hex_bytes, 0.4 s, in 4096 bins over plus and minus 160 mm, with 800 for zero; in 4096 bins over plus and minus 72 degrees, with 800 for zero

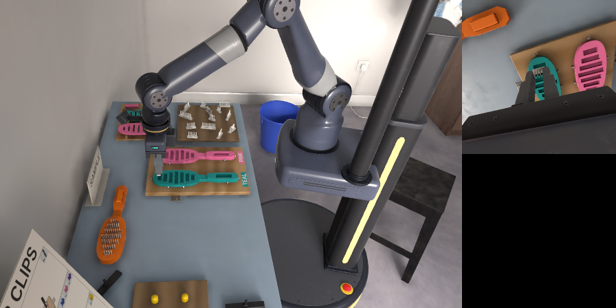R -141 653 732, 0 100 1, -8 -1 100, 16. Base. Camera 717, 5 63 77, 100 -8 0

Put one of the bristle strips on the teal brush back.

80180085780C7FF7FFFEE800800800
